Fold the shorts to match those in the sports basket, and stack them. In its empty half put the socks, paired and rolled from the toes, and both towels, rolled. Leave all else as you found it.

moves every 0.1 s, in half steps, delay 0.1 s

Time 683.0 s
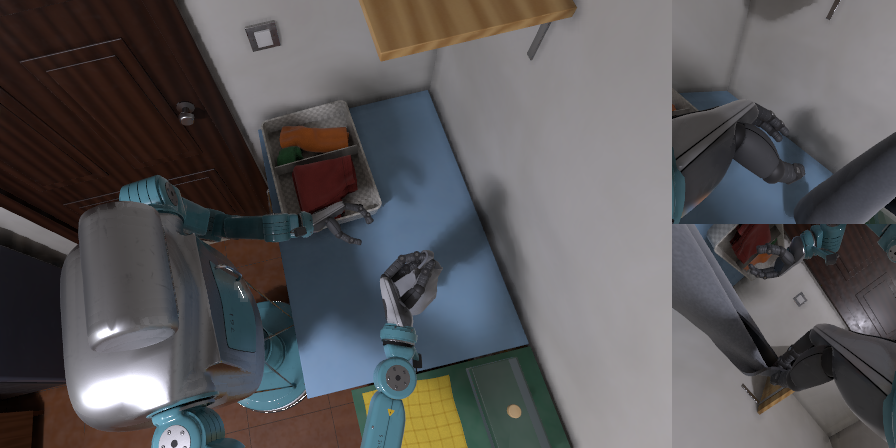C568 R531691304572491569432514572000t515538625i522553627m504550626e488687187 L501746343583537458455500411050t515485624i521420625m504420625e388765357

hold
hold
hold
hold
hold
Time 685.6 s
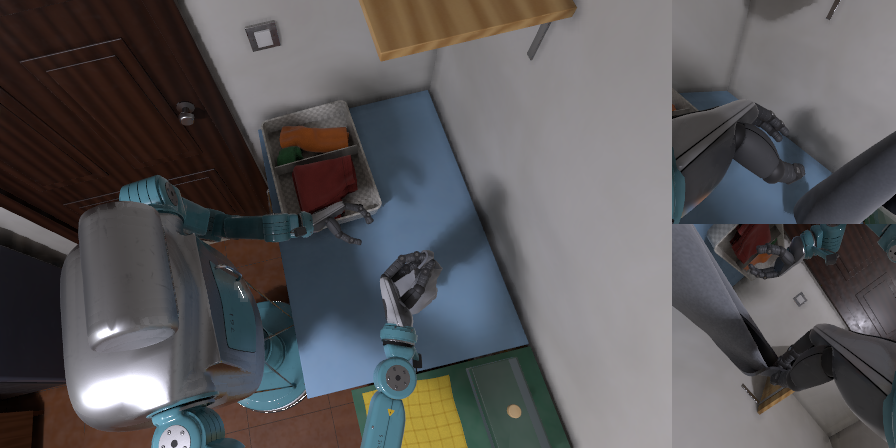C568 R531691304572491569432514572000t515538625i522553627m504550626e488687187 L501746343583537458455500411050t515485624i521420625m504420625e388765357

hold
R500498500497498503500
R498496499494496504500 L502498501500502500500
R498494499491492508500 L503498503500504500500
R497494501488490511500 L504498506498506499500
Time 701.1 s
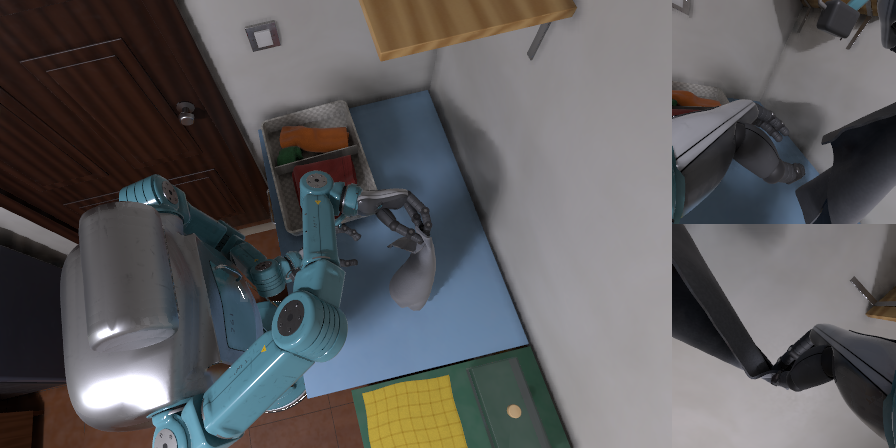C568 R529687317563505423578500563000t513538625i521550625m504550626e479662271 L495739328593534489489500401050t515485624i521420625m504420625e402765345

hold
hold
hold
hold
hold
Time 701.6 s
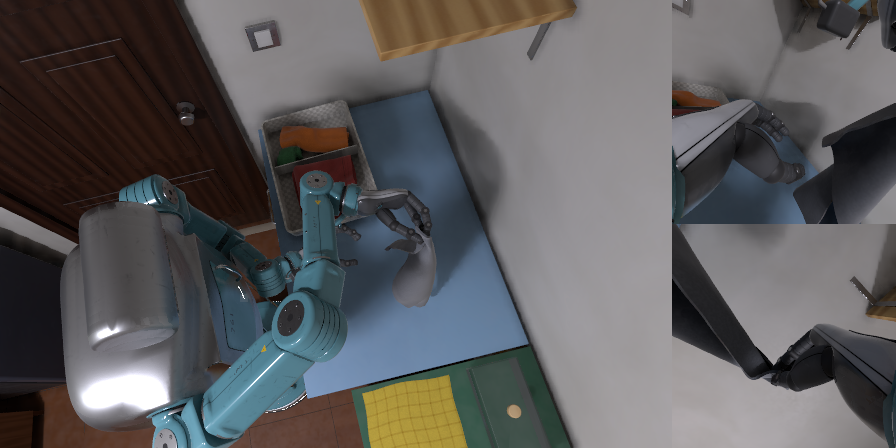C568 R529687317563505423578500563000t513538625i521550625m504550626e479662271 L495739328593534489489500401050t515485624i521420625m504420625e402765345

hold
hold
hold
hold
hold
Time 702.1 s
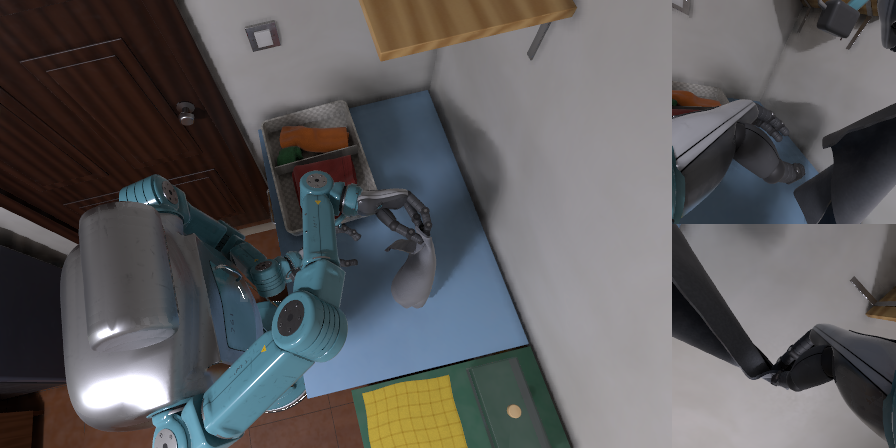C568 R529687317563505423578500563000t513538625i521550625m504550626e479662271 L495739328593534489489500401050t515485624i521420625m504420625e402765345

hold
hold
hold
hold
hold
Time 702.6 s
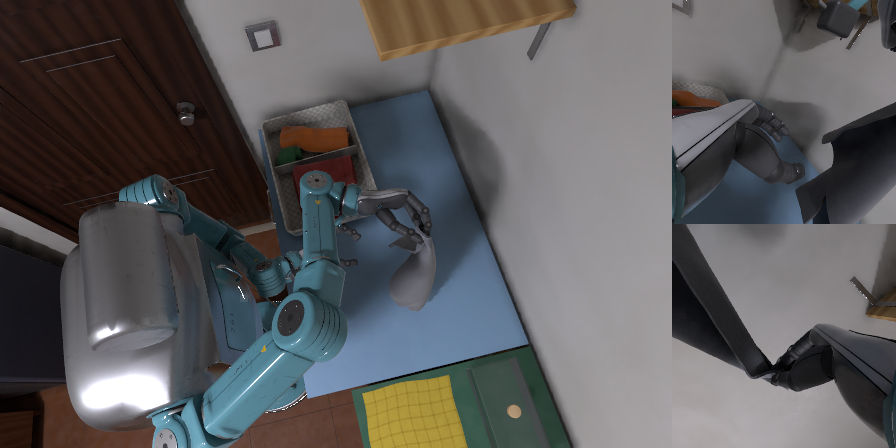C568 R529687317563505423578500563000t513538625i521550625m504550626e479662271 L495739328593534489489500401050t515485624i521420625m504420625e402765345

hold
hold
hold
hold
hold
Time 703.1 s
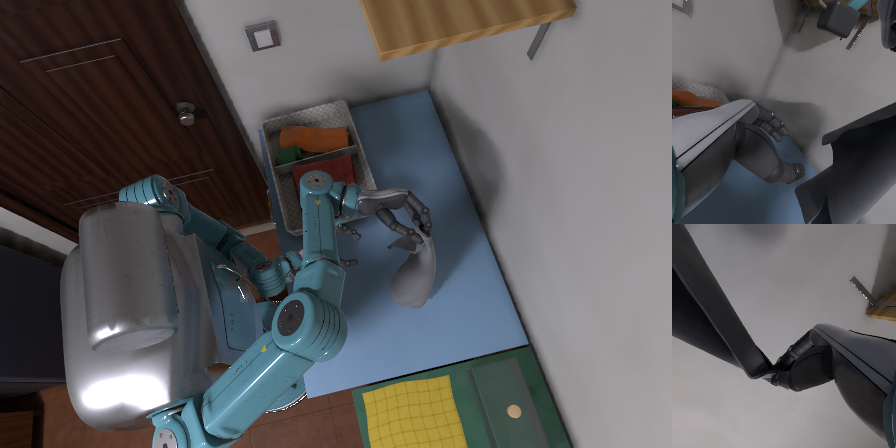C568 R529687317563505423578500563000t513538625i521550625m504550626e479662271 L495739328593534489489500401050t515485624i521420625m504420625e402765345

hold
hold
hold
hold
hold
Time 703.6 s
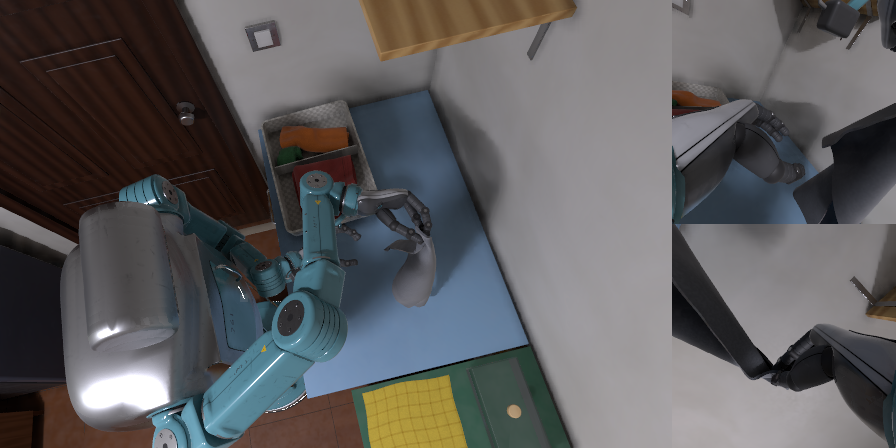C568 R529687317563505423578500563000t513538625i521550625m504550626e479662271 L495739328593534489489500401050t515485624i521420625m504420625e402765345

hold
hold
hold
hold
hold
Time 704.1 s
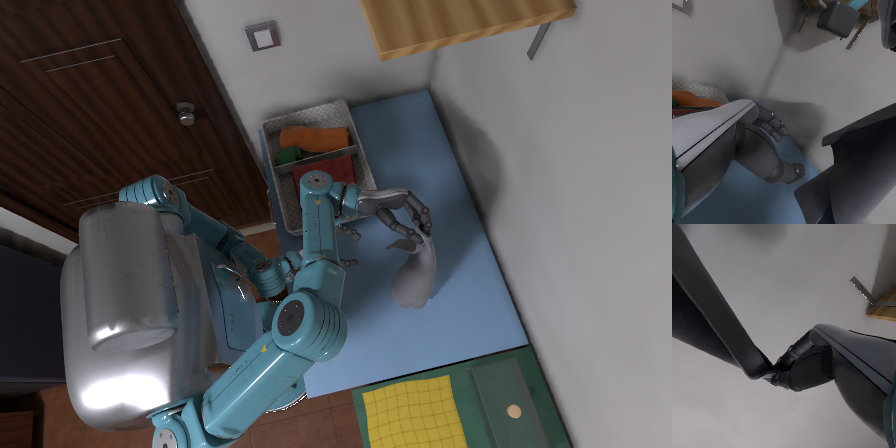C568 R529687317563505423578500563000t513538625i521550625m504550626e479662271 L495739328593534489489500401050t515485624i521420625m504420625e402765345

hold
hold
hold
hold
hold
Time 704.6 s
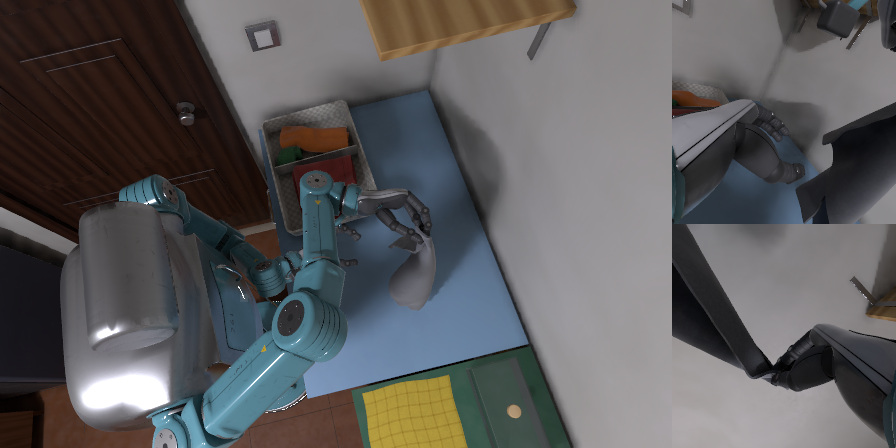C568 R529687317563505423578500563000t513538625i521550625m504550626e479662271 L495739328593534489489500401050t515485624i521420625m504420625e402765345

hold
hold
hold
hold
hold
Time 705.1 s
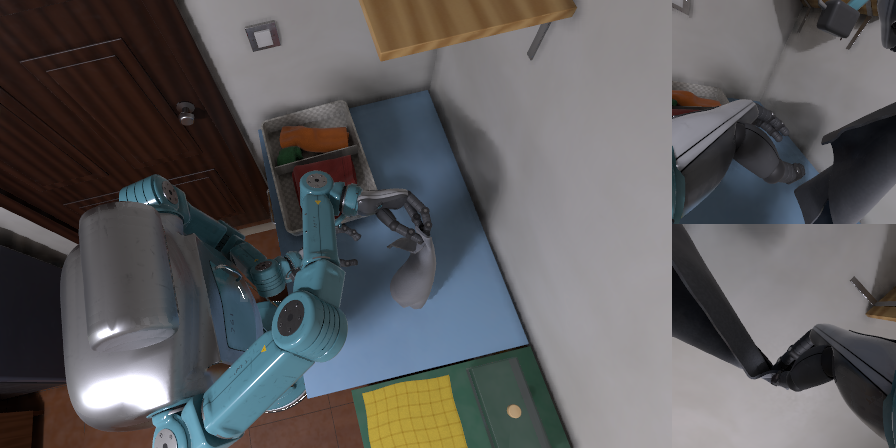C568 R529687317563505423578500563000t513538625i521550625m504550626e479662271 L495739328593534489489500401050t515485624i521420625m504420625e402765345

hold
hold
hold
hold
hold
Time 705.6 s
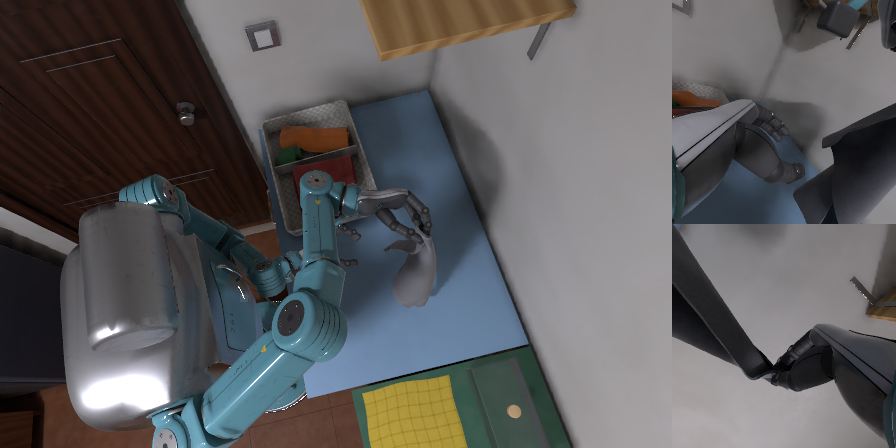C568 R529687317563505423578500563000t513538625i521550625m504550626e479662271 L495739328593534489489500401050t515485624i521420625m504420625e402765345

hold
hold
hold
hold
hold
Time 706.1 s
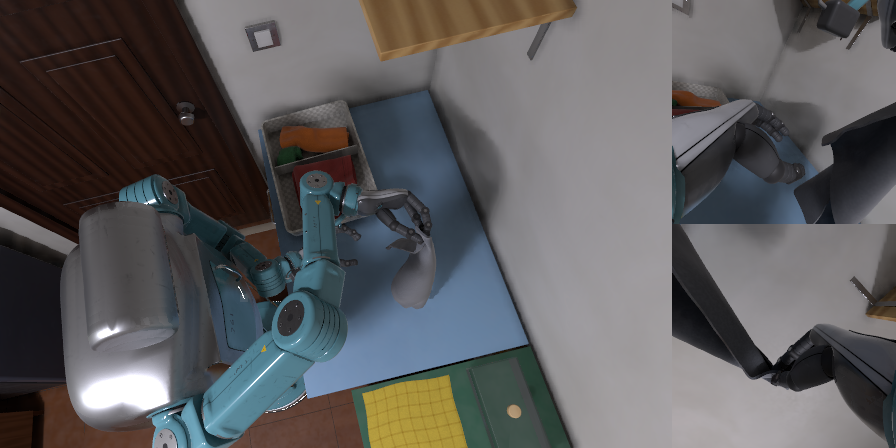C568 R529687317563505423578500563000t513538625i521550625m504550626e479662271 L495739328593534489489500401050t515485624i521420625m504420625e402765345

hold
hold
hold
hold
hold
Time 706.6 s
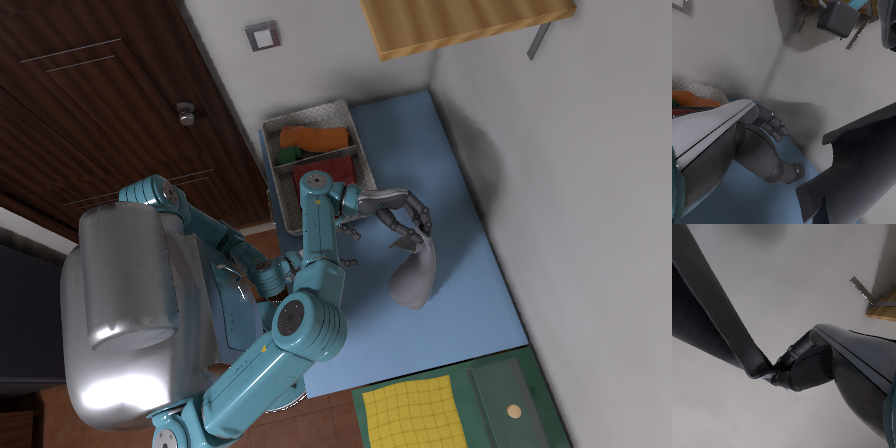C568 R529687317563505423578500563000t513538625i521550625m504550626e479662271 L495739328593534489489500401050t515485624i521420625m504420625e402765345

hold
hold
hold
hold
hold
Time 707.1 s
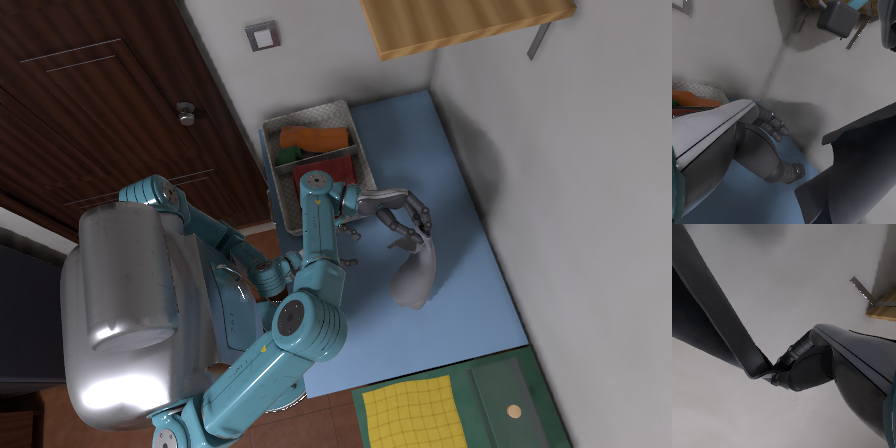C568 R529687317563505423578500563000t513538625i521550625m504550626e479662271 L495739328593534489489500401050t515485624i521420625m504420625e402765345

hold
hold
hold
hold
hold
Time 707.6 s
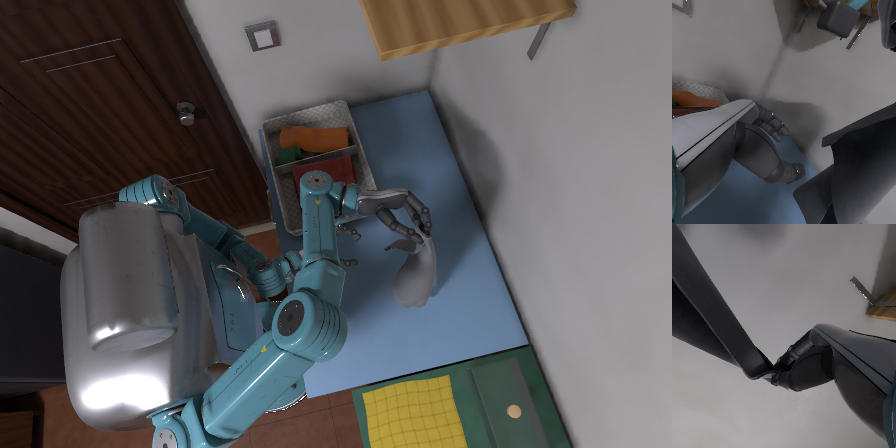C568 R529687317563505423578500563000t513538625i521550625m504550626e479662271 L495739328593534489489500401050t515485624i521420625m504420625e402765345

hold
hold
hold
hold
hold
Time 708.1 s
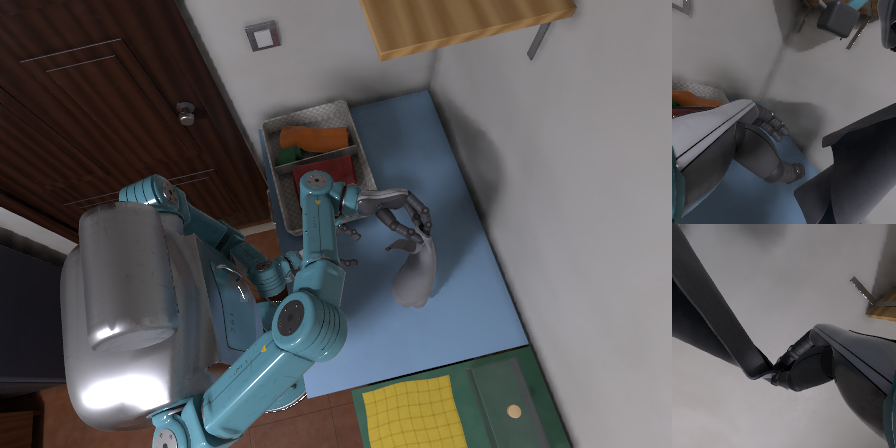C568 R529687317563505423578500563000t513538625i521550625m504550626e479662271 L495739328593534489489500401050t515485624i521420625m504420625e402765345

hold
hold
hold
hold
hold
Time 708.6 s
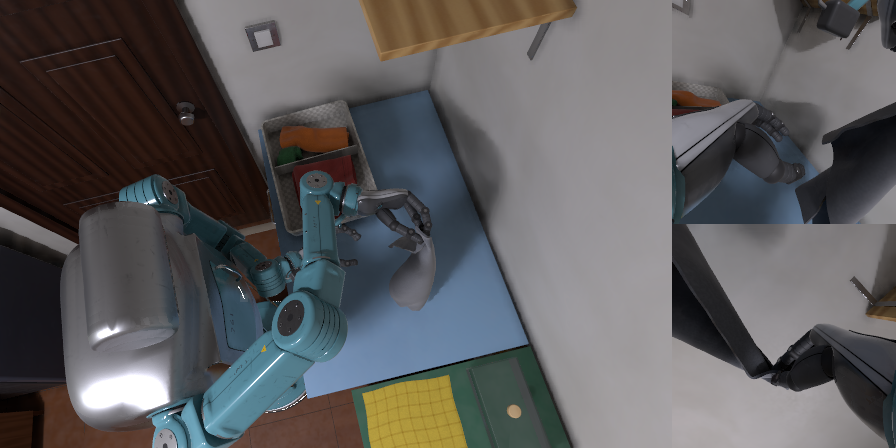C568 R529687317563505423578500563000t513538625i521550625m504550626e479662271 L495739328593534489489500401050t515485624i521420625m504420625e402765345

hold
hold
hold
hold
hold
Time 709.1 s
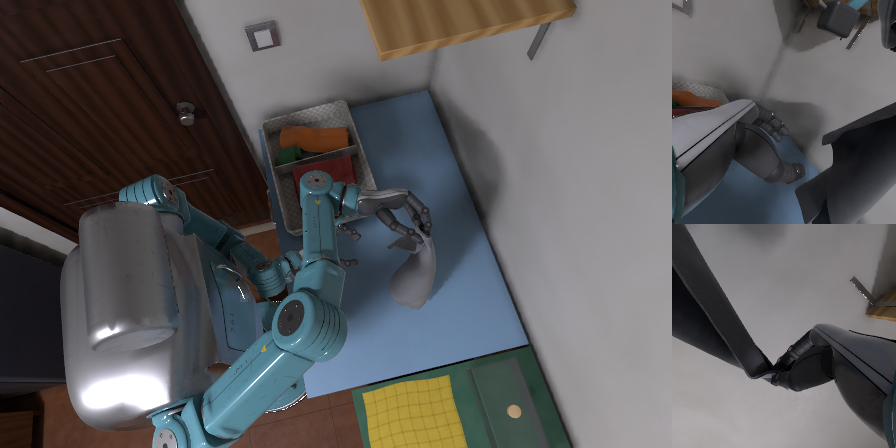C568 R529687317563505423578500563000t513538625i521550625m504550626e479662271 L495739328593534489489500401050t515485624i521420625m504420625e402765345

hold
hold
hold
hold
hold
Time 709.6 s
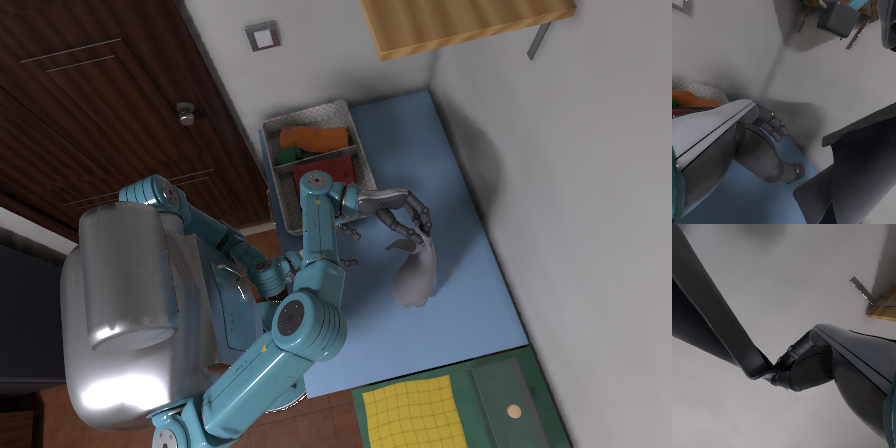C568 R529687317563505423578500563000t513538625i521550625m504550626e479662271 L495739328593534489489500401050t515485624i521420625m504420625e402765345

hold
hold
hold
hold
L501498498500498500500
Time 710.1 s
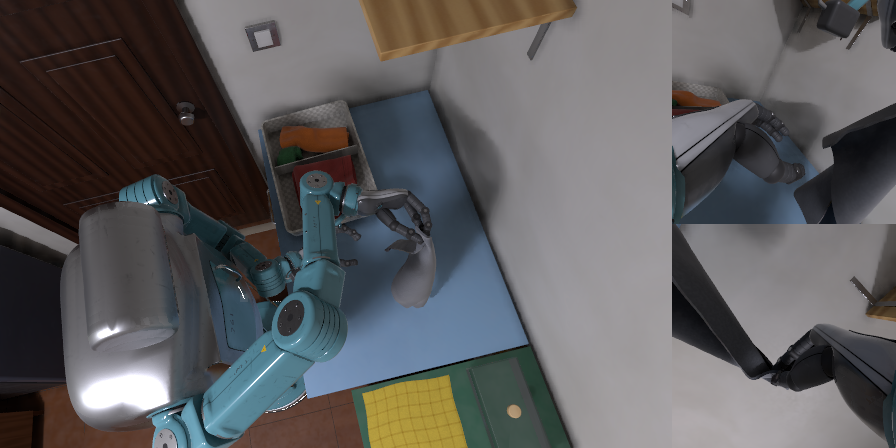C568 R529687317563505423578500563000t513538625i521550625m504550626e479662271 L495739328593534489489500401050t515485624i521420625m504420625e402765345

L508488494501494498500t500494500i500506500m500506500
L516476490501490496500i500507500m500507500
L526466485499484496500t500493500i500504500m500502500e560482477
L535462484500480494500t499500500i500501500m500501500e585470485
L542466488501476492500t500497500i500505500m500505500e586466488
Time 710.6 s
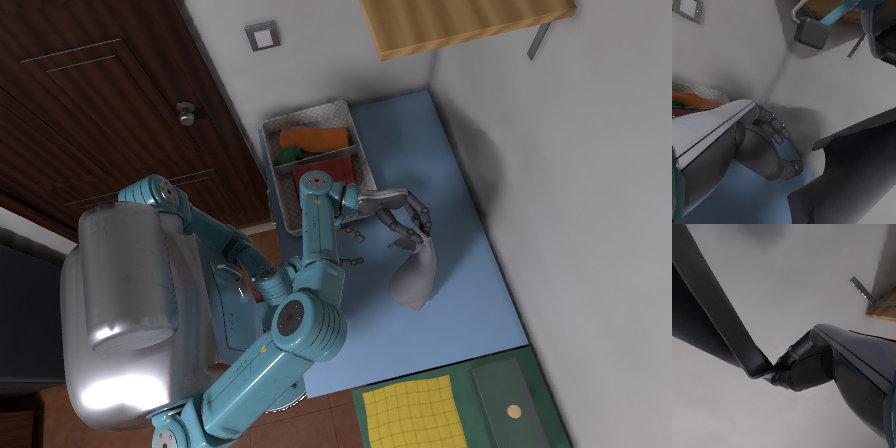C568 R529687317563505423578500563000t513538625i521550625m504550626e479662271 L500732325595531500500501400039t515479624i521426625m504425625e414762340

L542474493498476493500t500497500i500505500m500505500e576466486
R500498500 L540484498498482493500t500496500m500505500e562466497
L540494507499488496500t500492498i500505499e549470510
L544504514501494498500t500499500i500501500m500501500e540474519
L545510517t500495499i500503499m500502499e536476524
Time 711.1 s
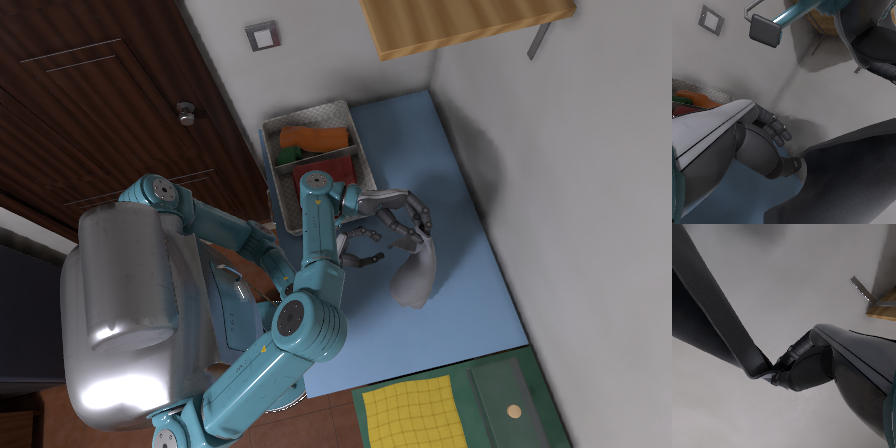C568 R529686317563505423578500563000t513538625i521550625m504550626e479662271 L511729326596526514515500401027t515473623i521433625m504431625e429753341

L540512513500500500500t501491498i500506499m500504499e531478527
L529512509t500502501i500498501m500500501e526480525
L515508505m500498501e514488515
Li500495501
hold
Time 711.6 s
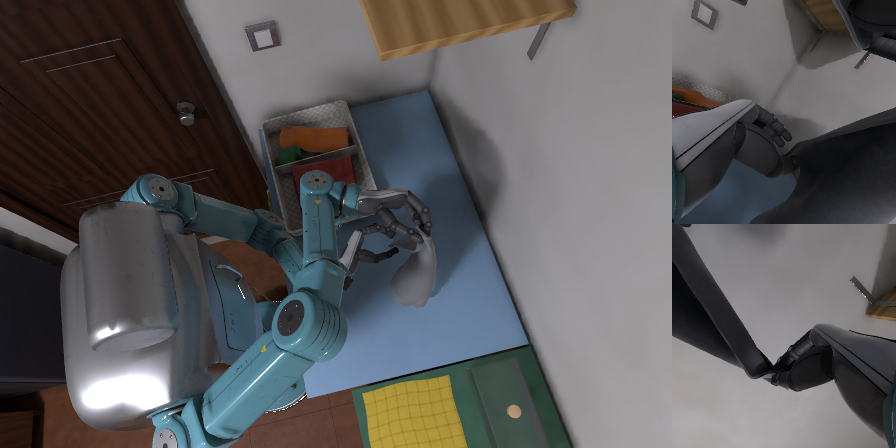C568 R529686317563505423578500563000t513538625i521550625m504550626e479662271 L518731329596526515515500401028t515474624i521432626m504431625e434750346

Lt500501500
hold
hold
hold
hold
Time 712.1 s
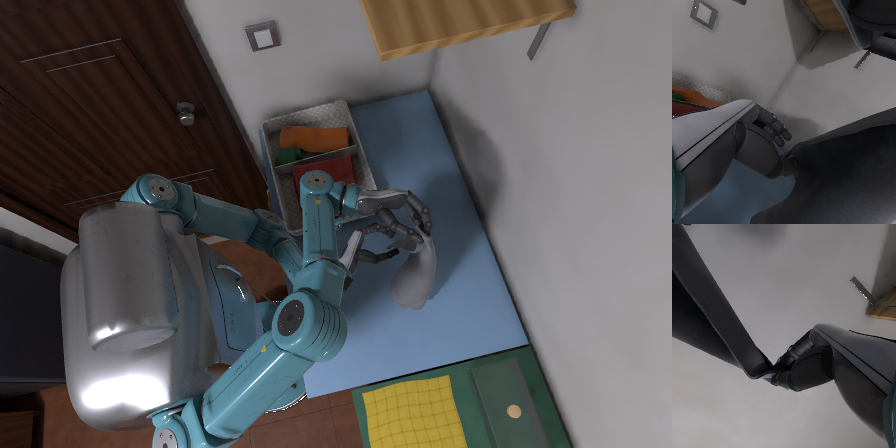C568 R529686317563505423578500563000t513538625i521550625m504550626e479662271 L518731329596526514515500401030t515476624i521431625m504430625e434750346

hold
hold
hold
hold
hold
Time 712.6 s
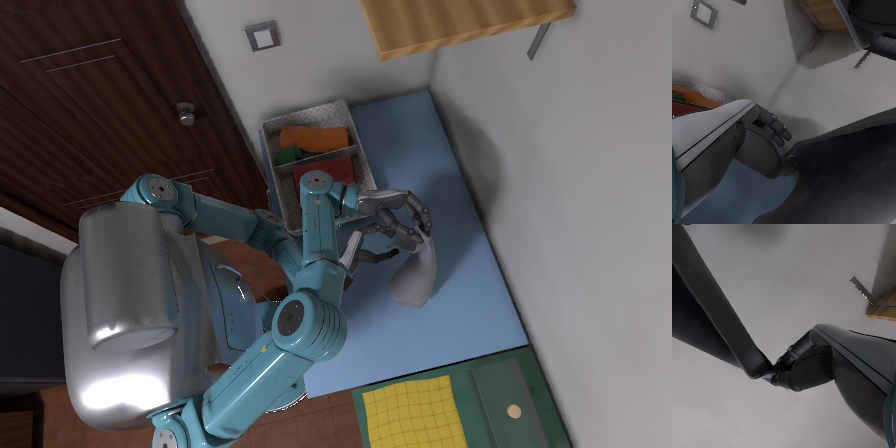C568 R529686317563505423578500563000t513538625i521550625m504550626e479662271 L518731329596526514515500401030t515476624i521431625m504430625e434750346

hold
hold
hold
hold
hold
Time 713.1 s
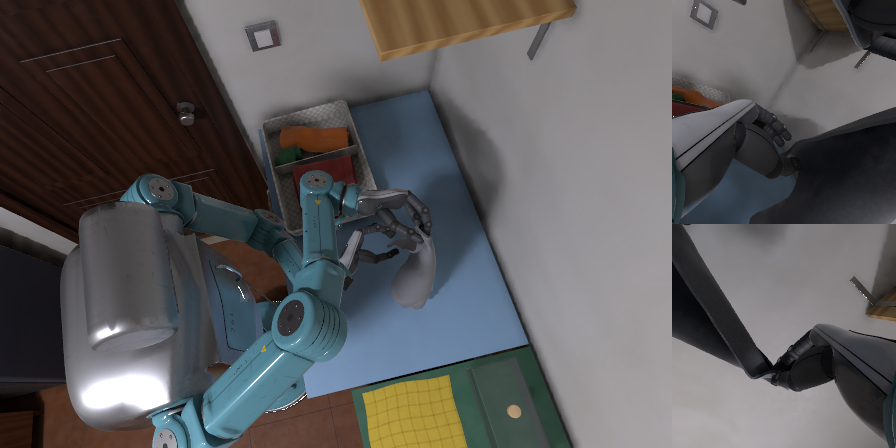C568 R529686317563505423578500563000t513538625i521550625m504550626e479662271 L518731329596526514515500401030t515476624i521431625m504430625e434750346

hold
hold
hold
hold
hold
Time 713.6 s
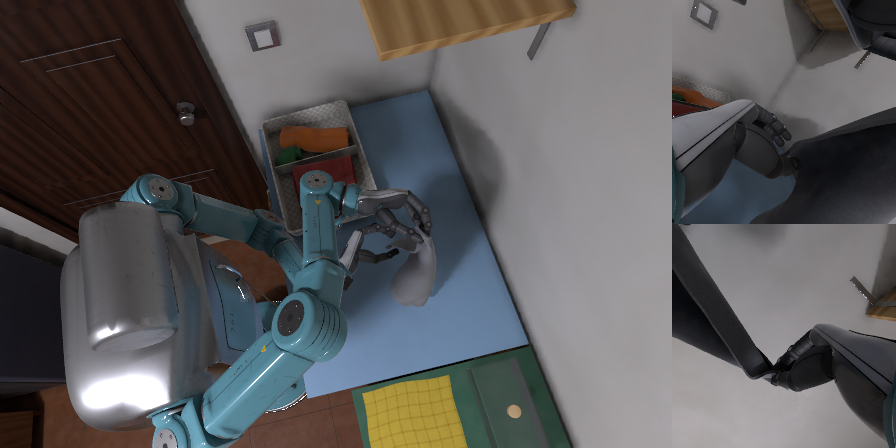C568 R529686317563505423578500563000t513538625i521550625m504550626e479662271 L518731329596526514515500401030t515476624i521431625m504430625e434750346

hold
hold
hold
hold
hold
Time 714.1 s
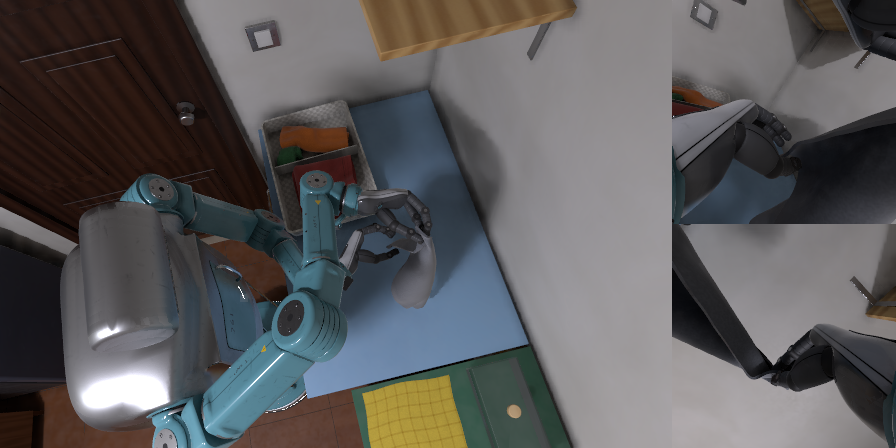C568 R529686317563505423578500563000t513538625i521550625m504550626e479662271 L518731329596526514515500401030t515476624i521431625m504430625e434750346

hold
hold
hold
hold
hold
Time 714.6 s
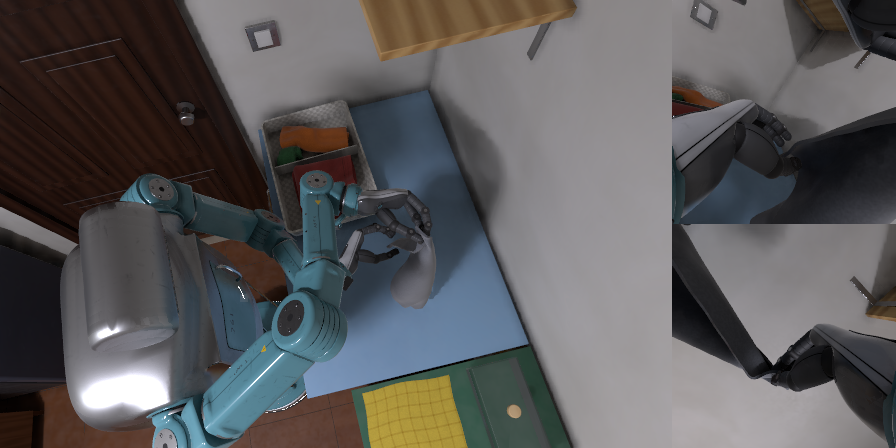C568 R529686317563505423578500563000t513538625i521550625m504550626e479662271 L518731329596526514515500401030t515476624i521431625m504430625e434750346

hold
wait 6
Lt500495500i500505500m500505500
Le504494506
Lt500495500i500505500m500505500
Lt500495500i500506500m500505500
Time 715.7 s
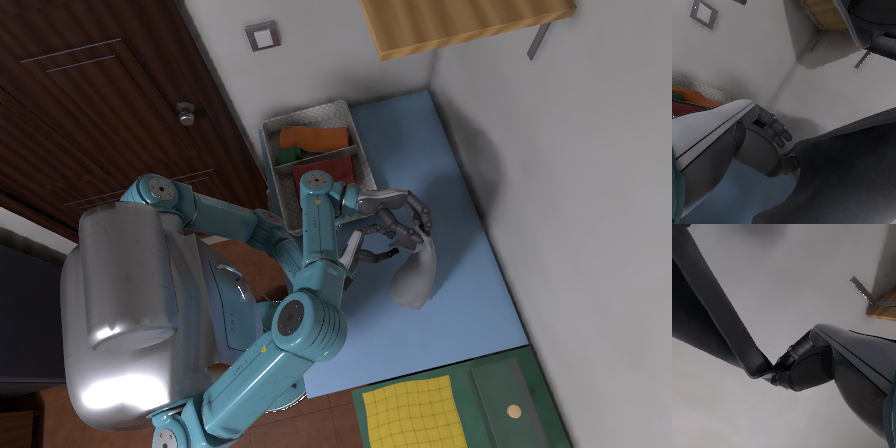C568 R529686317563505423578500563000t513538625i521550625m504550626e479662271 L518731329596526514515500401024t515473625i521434626m504434625e434749346

L501500498t500496500i500505500m500505500
Lt500496500i500506500m500505500
Lt500495500i500506500m500505500
Lt500495500i500506500m500505500
Lt500495500i500506500m500506500
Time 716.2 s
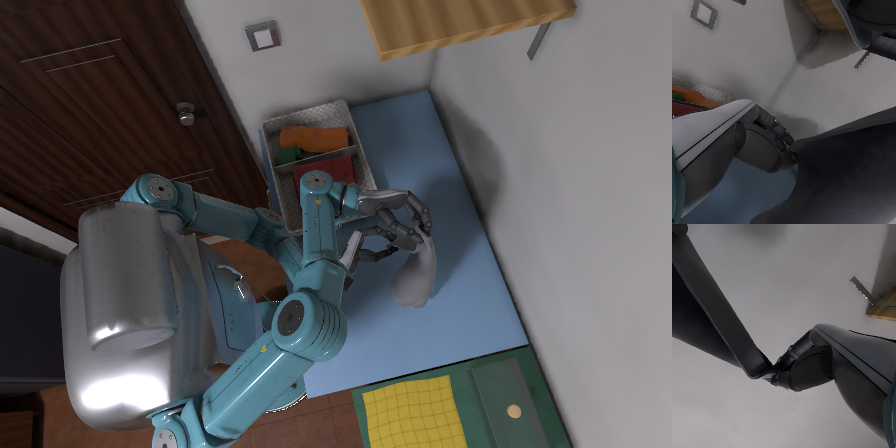C568 R529687317563505423578500563000t513538625i521550625m504550626e479662271 L518731328596526514515500401010t515466625i521442626m504441626e435749346

Lt500495500i500506500m500506500
Lt500495500i500507499m500506500
Lt500493499i500507498m500506499
Lt500495499m500507499
Lt500486496i499509497m500505497
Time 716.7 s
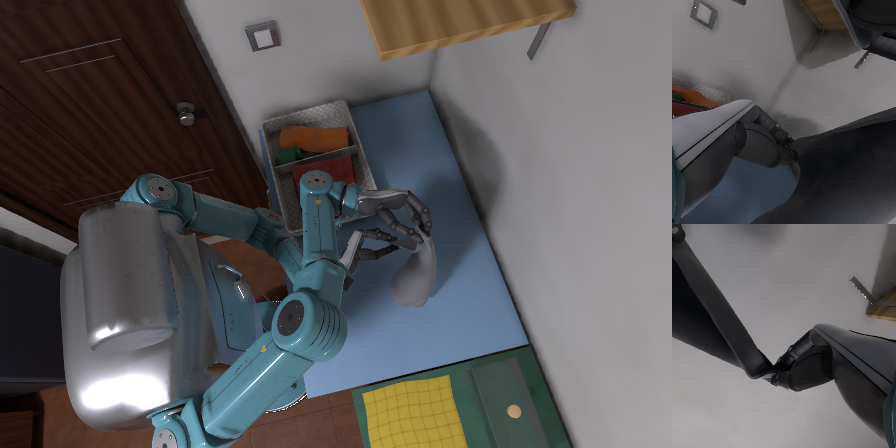C568 R529686317563505423578500563000t513538625i521550625m504550626e479662271 L518731328596526514515500401001t516464626i522448626m504448627e435749346

Lt501477491i498515494m500508495
Lt503467486i497521490m501510493
Le505496504
hold
Le510490509
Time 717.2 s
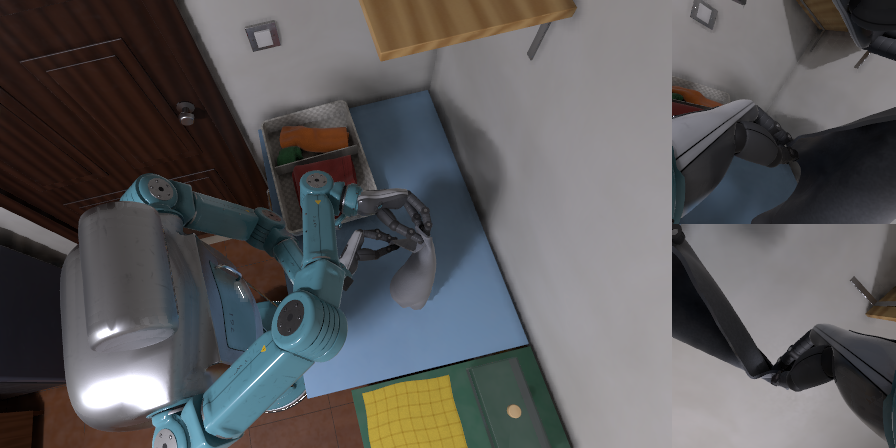C568 R529687317563505423578500563000t513538625i521550625m504550626e479662271 L518731328596526514515500401000t516463626i522448626m504449625e435748347

L501500498
Le512488508
hold
L500500500e510490507
R500500500 Le509494505
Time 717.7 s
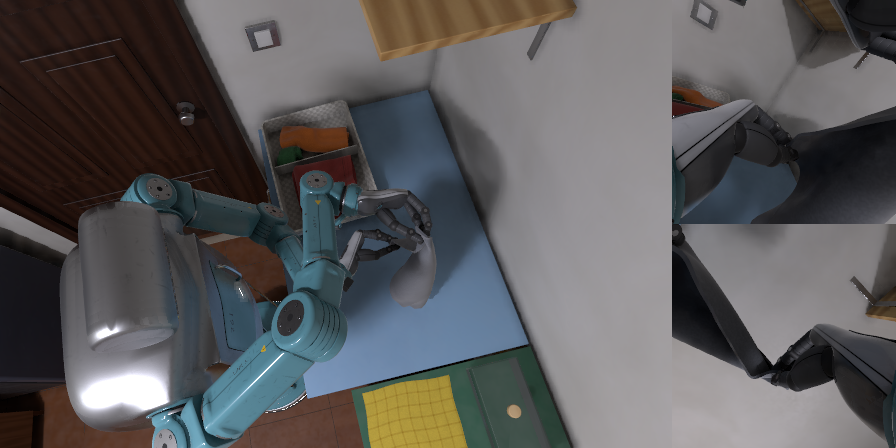C568 R529686317563505423578500563000t513538625i521550625m504550626e479662271 L518731328596526515515500401000t516463626i521448626m505449625e437746349

hold
hold
hold
hold
hold
hold
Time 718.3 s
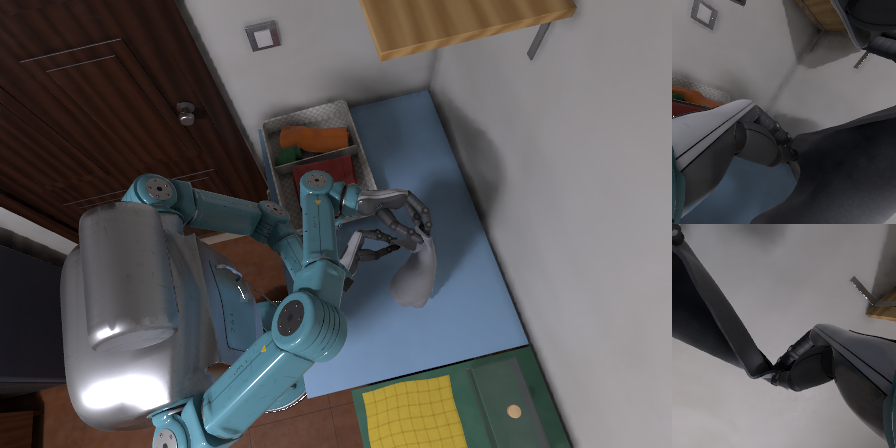C568 R529686317563505423578500563000t513538625i521550625m504550626e479662271 L518731328596526514515500401000t516463626i521448626m505449625e438746350

hold
hold
hold
R501498498506500502500 L500500500501504503500
R500498494511498504500e513502485 L499498502505510504500e487508508
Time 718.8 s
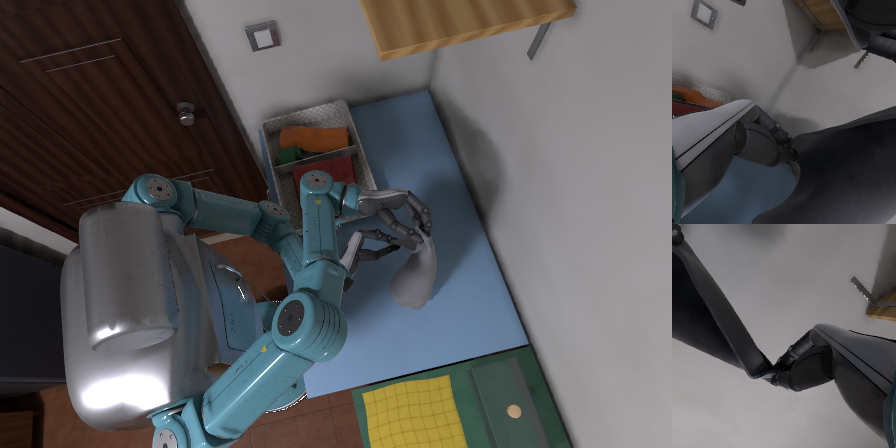C568 R529687317563506423578500563000t513538625i521550625m504550626e479662271 L518731328596526514515500401000t516463626i521448626m505449625e438746350

R501496492517496506500 L497498503508518507500e478516516
R502496488523494507500 L497496503512522508500
R500494487524494510500 L497496503512524508500
R499494485524494510500 L496492505512524508500
R499496485526494510500 L494492504512526508500m500509495
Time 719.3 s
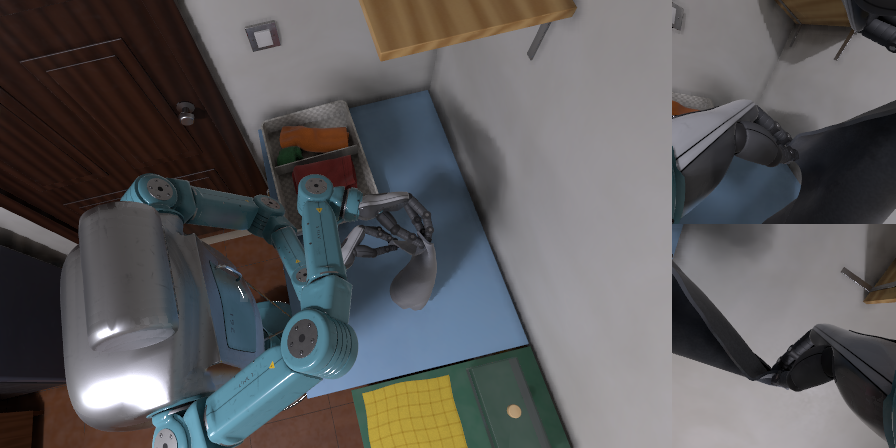C568 R530686314566526429575493566000t513538625i521550625m504550626e484660262 L517730328594533498495510401000t517463626i521448626m505449625e434748358

R497496484527496509500 L494490504512526508500
R497496484527496509500 L494490504511524510500
R497496484524494510500 L494490506511524510500
R497496484524494510500 L492488506512524508500
R495496484524494510500 L492486506512526508500e493482548
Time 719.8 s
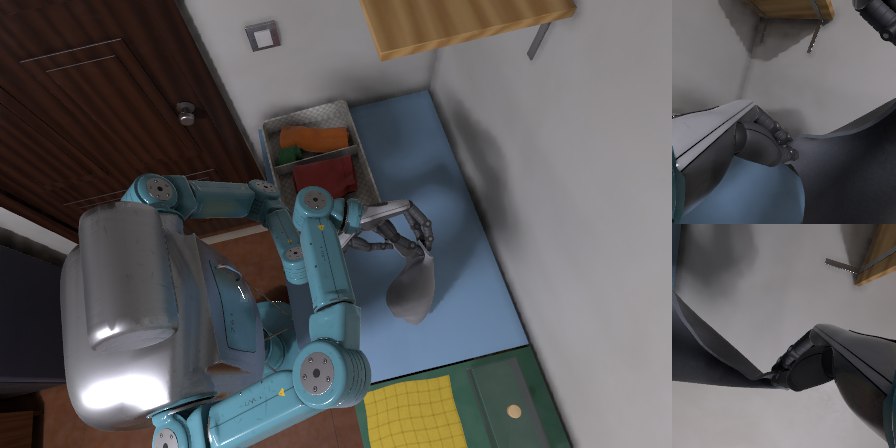C568 R529686311566547441572483567000t513538625i521550625m504550626e489660251 L515728329589541482471519406000t517462626i521448626m503451624e431746369

R495498484526494510500 L492486506512526508500e495478549
R495498484526494510500e513500454 L494486506512524508500e494478544
R495496484526496510500 L494486504513524511500e495476541
R495496482524498510500 L492486506513522511500e497474537
R493498481524500510500 L491484508515518511500
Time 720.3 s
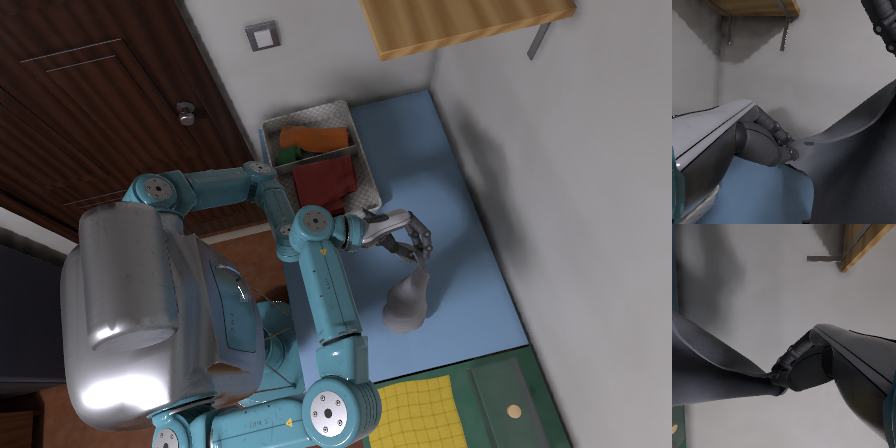C568 R527686307563564456571475566000t513538625i521550625m504550626e492660241 L513725329580551469452526416000t517462626i521448626m503452624e430741378

R493498481526502510500 L491482508519514512500
R492500480528504511500 L489480509521512513500
R490504480525504512500 L486478510519512512500
R488504479525504512500 L487474515519512512500
R486504479525504512500 L485472514521512513500
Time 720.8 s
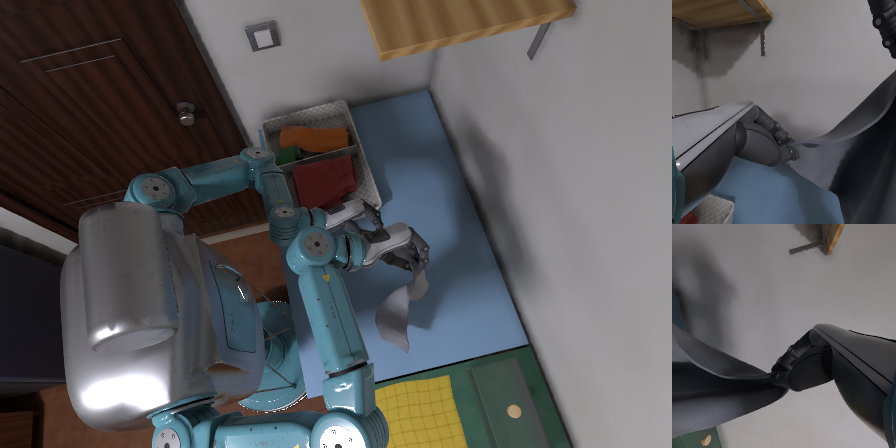C568 R525687303555578472575468558000t513538625i521550625m504550626e495664232 L510720332570564470439533428000t517462626i521448626m503453624e431734385

R486504477525504512500 L485472514521512513500e510456526
R486506477526504510500 L484472512519514512500t501469486e511446531
R484506478526504510500 L484472512519512512500e510448526
R483506480525502512500i498483492 L484470510521512513500
R483506482525502512500 L485470508521512513500
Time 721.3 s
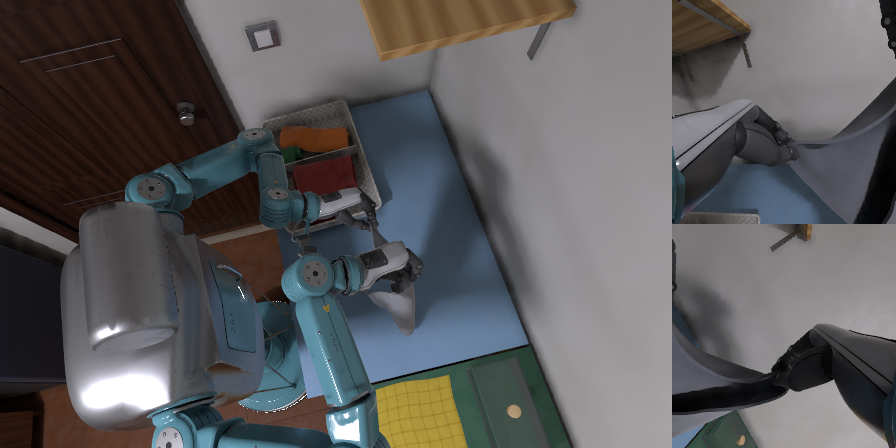C568 R520689297545589492581463546000t513538625i521550625m504550626e496670220 L505713336558578476426537444000t518463626i521448626m504453623e434720393

R483508482524504512500e499514464 L484472505520512515500
R484508484519504514500 L484470503518510516500
R483506486515502518500 L485468501519508519500
R481508486515502518500 L484468499520506521500e527436496
R481508486513502517500 L482468498520506521500e521424498
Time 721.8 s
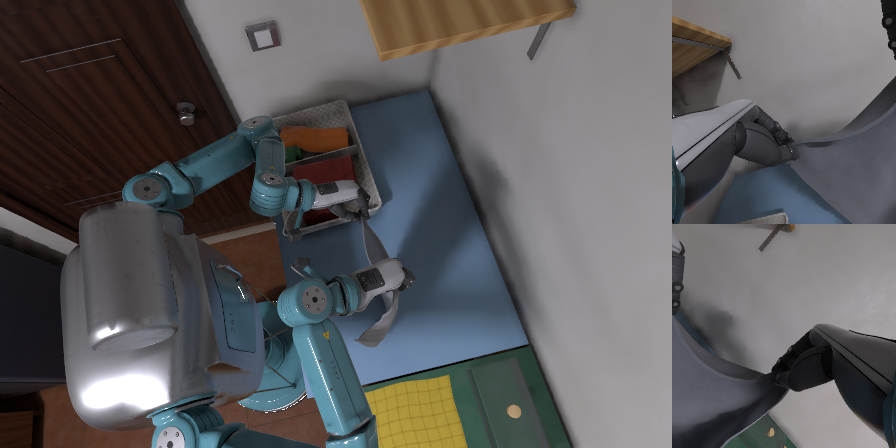C568 R516691294534594506586467538000t512538625i521550625m504550626e496673213 L501706337545588486417535456000t518463626i521448626m504454623e438712393

R481510486513502517500 L480468498519506521500e517420499
R481510488513502517500 L480468498519506521500e514422496
R479512487513502517500 L478468495520506521500e513424492
R479510487513502517500 L479466493519506519500m501504498e511426487
R483508488512502514500 L483472494516504516500e505438491
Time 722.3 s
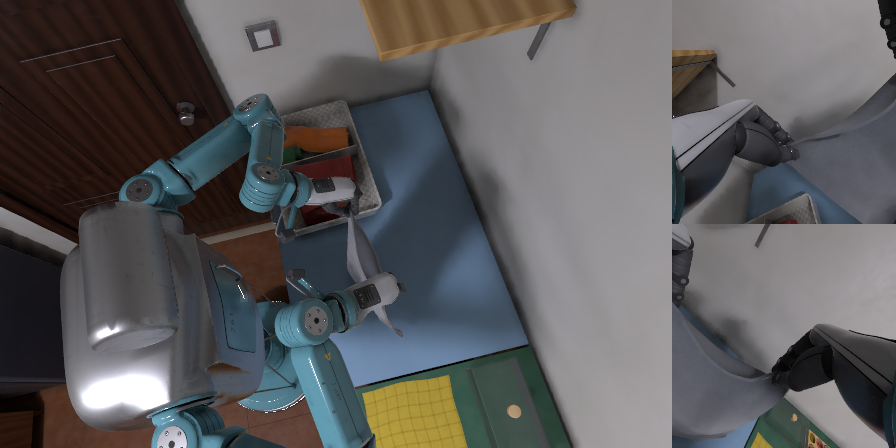C568 R509694290518597519592477533000t512538625i521549625m504550626e495678206 L494697336525597502409525467000t518463626i521448626m504454623e443688392

R487506494510502509500 L486480498511502512500e503456490
L492490499506502508500e502478492
R498502499499500502500 L498496499e501492496
Le500498500
hold
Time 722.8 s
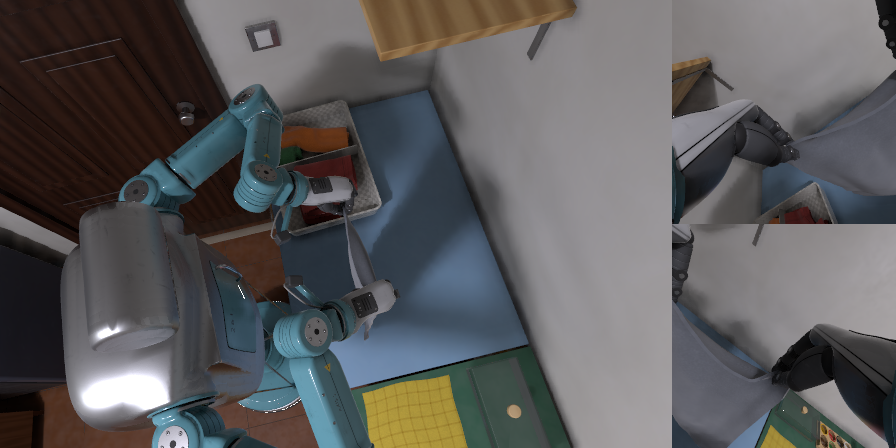C568 R507694290514596523593480531000t512538625i521549625m504550626e495679204 L492694336519598507407521469000t518463626i521449626m504454623e444682390

hold
hold
hold
hold
hold
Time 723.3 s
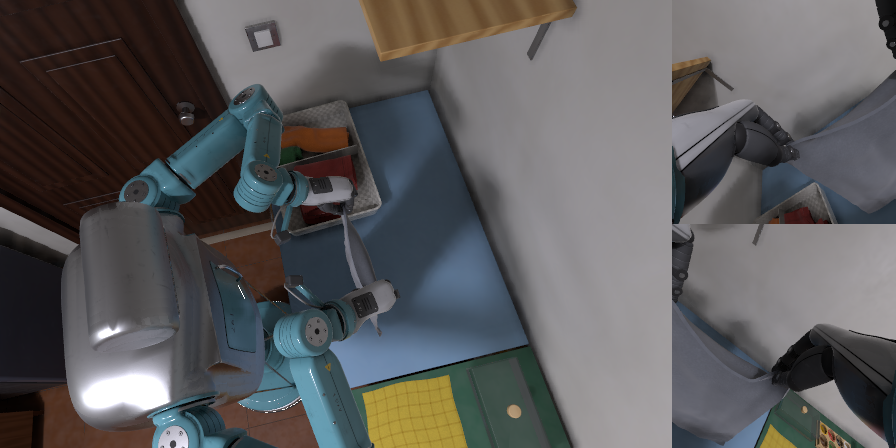C568 R507695290514597522593480531000t512538625i521549625m504550626e495679204 L492694336520598507407521469000t518463626i521449626m504454623e444682390

hold
R501494496498500499500 L499496504e494492506
R502490492495502496500 L498492508e488484511
R503488490493502496500 L497488510e486478510
R502488492492502498500 L497490510e488486511
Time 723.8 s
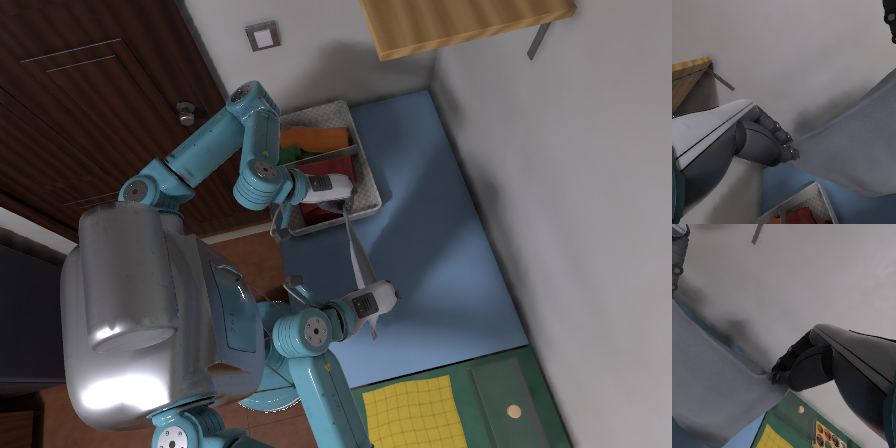C568 R508693288516597519593479531000t512538625i521549625m504550626e495677204 L491693337520598507407521469000t518463626i521448626m504454623e442679392

R504492495494502498500 Le491490510
L501498504
L499498502
hold
hold
